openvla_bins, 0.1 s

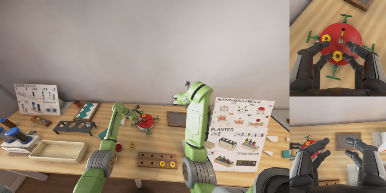R 232 30 629, 6 17 98, 100 6 -7, 38, tips 18 -27 147, 18 27 146, -18 27 147, -18 -28 147. L -36 184 828, 55 41 72, 45 58 -68, 39, tips 18 28 147, 18 -27 147, -18 -20 149, -18 20 149. Base. Camera 765, 0 -76 -65

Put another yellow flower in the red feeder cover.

128 128 128 128 128 128 78 128 128 128 128 128 128 128 128 128 128 128 128 128 129 129 128 128 128 79 128 128 128 128 128 128 128 128 128 128 128 128 128 128 128
